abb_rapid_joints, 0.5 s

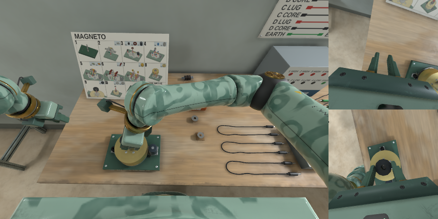R joints 79 7 -88 115 92 -88 -135, 305 120 137, 0 42 -91, 100 -2 0, 44. L joints 68 87 -75 130 91 -81 -111, 387 379 120, 27 0 -96, 0 -100 0, 24. Torso joints 333. Base. Head 0 55. Camera 140 1 538, 57 0 -82, 0 -100 0
T_ROB_R: MoveAbsJ [78.9,6.7,-87.8,115.5,91.6,-88.2,-135.0], vmax, fine, tool0;
T_ROB_R: g_MoveTo 44.0;
T_ROB_L: MoveAbsJ [67.5,87.2,-75.1,129.8,91.2,-81.2,-110.5], vmax, fine, tool0;
T_ROB_L: g_MoveTo 23.6;
Set_torso [333.0];
Set_base [0.0,0.0,0.0];
Set_head [0.0,55.1];

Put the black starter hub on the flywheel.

T_ROB_R: MoveAbsJ [75.7,7.3,-89.6,114.5,87.5,-86.5,-136.8], vmax, fine, tool0;
T_ROB_R: g_MoveTo 34.0;
